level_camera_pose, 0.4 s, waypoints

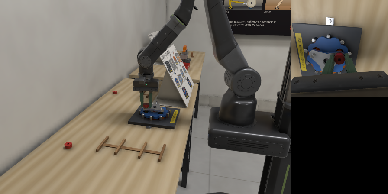R 2 423 1021, 0 100 0, -99 0 11, 26. Base. Camera 494, 0 35 94, 100 0 0
R500606505500600500401500511026 B500500500

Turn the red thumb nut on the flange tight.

R500606505500600501450499587016
